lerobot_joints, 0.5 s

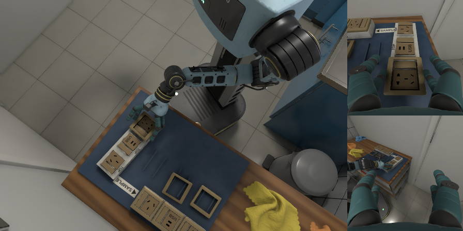R joints -11 43 53 133 -71 93 -121, 359 -300 409, 52 70 -49, 82 -57 5, 112, tips 19 -66 131, 19 66 131, -19 66 131, -19 -66 131. L joints -21 -7 -30 111 -56 -60 143, 436 108 75, 75 26 -60, 32 -95 -1, 98, tips 19 57 131, 19 -57 131, -19 -48 133, -19 48 133. Torso joints 737. Base. Camera 463 343 987, -15 -23 -96, -86 51 2
{"right_j1.pos": -10.6, "right_j2.pos": 42.6, "right_j3.pos": 53.3, "right_j4.pos": 133.3, "right_j5.pos": -71.2, "right_j6.pos": 93.4, "right_j7.pos": -120.8, "right_grip.pos": 100, "right_thumb_x.pos": 18.6, "right_thumb_y.pos": -65.8, "right_thumb_z.pos": 131.2, "right_index_x.pos": 18.6, "right_index_y.pos": 65.7, "right_index_z.pos": 131.2, "right_middle_x.pos": -18.6, "right_middle_y.pos": 65.7, "right_middle_z.pos": 131.2, "right_ring_x.pos": -18.6, "right_ring_y.pos": -65.7, "right_ring_z.pos": 131.2, "left_j1.pos": -20.9, "left_j2.pos": -6.9, "left_j3.pos": -30.4, "left_j4.pos": 111.4, "left_j5.pos": -56.3, "left_j6.pos": -59.8, "left_j7.pos": 143.1, "left_grip.pos": 88, "left_thumb_x.pos": 18.6, "left_thumb_y.pos": 57.1, "left_thumb_z.pos": 131.2, "left_index_x.pos": 18.6, "left_index_y.pos": -57.4, "left_index_z.pos": 131.3, "left_middle_x.pos": -18.6, "left_middle_y.pos": -48.1, "left_middle_z.pos": 132.7, "left_ring_x.pos": -18.6, "left_ring_y.pos": 48.2, "left_ring_z.pos": 132.6, "t1.pos": 736.6, "forward.pos": 0.0, "left.pos": 0.0, "turn_left.pos": 0.0}

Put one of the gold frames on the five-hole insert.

{"right_j1.pos": -10.6, "right_j2.pos": 42.6, "right_j3.pos": 53.3, "right_j4.pos": 133.3, "right_j5.pos": -71.2, "right_j6.pos": 93.4, "right_j7.pos": -120.8, "right_grip.pos": 100, "right_thumb_x.pos": 18.6, "right_thumb_y.pos": -65.8, "right_thumb_z.pos": 131.2, "right_index_x.pos": 18.6, "right_index_y.pos": 65.7, "right_index_z.pos": 131.2, "right_middle_x.pos": -18.6, "right_middle_y.pos": 65.7, "right_middle_z.pos": 131.2, "right_ring_x.pos": -18.6, "right_ring_y.pos": -65.7, "right_ring_z.pos": 131.2, "left_j1.pos": -20.7, "left_j2.pos": -6.8, "left_j3.pos": -30.1, "left_j4.pos": 109.7, "left_j5.pos": -56.8, "left_j6.pos": -58.6, "left_j7.pos": 144.5, "left_grip.pos": 88, "left_thumb_x.pos": 18.6, "left_thumb_y.pos": 56.9, "left_thumb_z.pos": 131.1, "left_index_x.pos": 18.6, "left_index_y.pos": -57.7, "left_index_z.pos": 131.0, "left_middle_x.pos": -18.6, "left_middle_y.pos": -33.7, "left_middle_z.pos": 133.4, "left_ring_x.pos": -18.6, "left_ring_y.pos": 33.8, "left_ring_z.pos": 133.3, "t1.pos": 736.6, "forward.pos": -0.1, "left.pos": -0.1, "turn_left.pos": 0.0}
